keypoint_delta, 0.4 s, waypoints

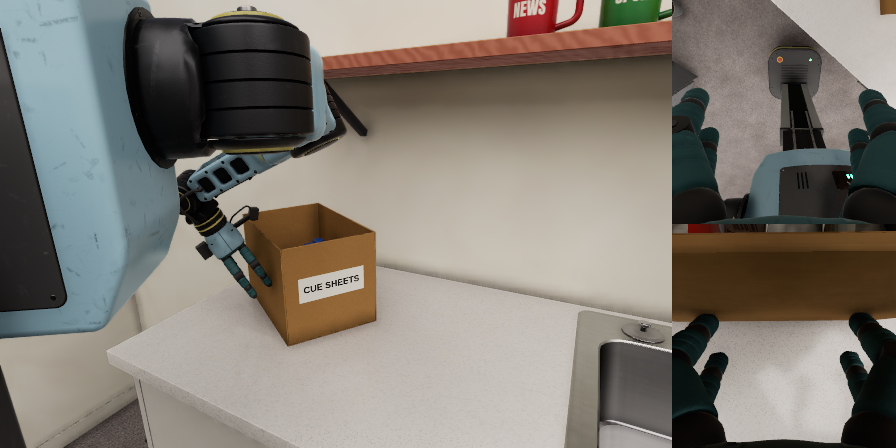R -192 350 799, 42 88 20, 43 0 -90, 101, tips 19 -59 131, 19 58 131, -19 58 131, -19 -58 131. L -414 -30 569, 0 100 0, 100 0 9, 112, tips 19 66 131, 19 -66 131, -19 -66 131, -19 66 131. Camera 454, -1 29 96, 100 4 0

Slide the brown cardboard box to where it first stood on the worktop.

R539500529504499496499499504t501500500i500500500m500501500r500501500 L501500500499500500499500500
